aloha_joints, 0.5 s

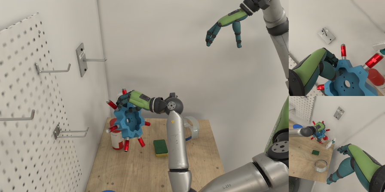R joints 140 21 -75 85 109 -98 49, 391 0 579, 0 0 -100, 91 42 0, 96, tips 15 -12 123, 21 106 124, 4 106 125, -13 107 122, -28 104 102. L joints 51 41 -25 114 5 -77 37, 654 319 338, 67 26 -69, -69 -10 -71, 16, tips 16 -26 125, 21 -55 125, 4 -59 125, -12 -68 122, -28 -59 109. Camera 131 860 888, 51 -66 -55, -79 -61 -1
[0.887, 0.716, -0.445, 1.990, 0.085, -1.340, 0.645, 0.16, 0.016, -0.026, 0.125, 0.021, -0.055, 0.125, 0.004, -0.059, 0.125, -0.012, -0.068, 0.122, -0.028, -0.059, 0.109, 2.436, 0.371, -1.310, 1.483, 1.896, -1.702, 0.860, 1.00, 0.015, -0.012, 0.123, 0.021, 0.106, 0.124, 0.004, 0.106, 0.125, -0.013, 0.107, 0.122, -0.028, 0.104, 0.102]

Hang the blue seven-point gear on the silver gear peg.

[0.929, 0.569, -0.515, 1.979, -0.384, -1.390, 0.821, 0.01, 0.013, -0.060, 0.111, 0.020, -0.039, 0.118, 0.004, -0.051, 0.121, -0.012, -0.064, 0.121, -0.027, -0.059, 0.109, 2.436, 0.372, -1.310, 1.484, 1.896, -1.702, 0.861, 1.00, 0.015, -0.012, 0.123, 0.021, 0.106, 0.124, 0.004, 0.106, 0.125, -0.013, 0.107, 0.122, -0.028, 0.104, 0.102]
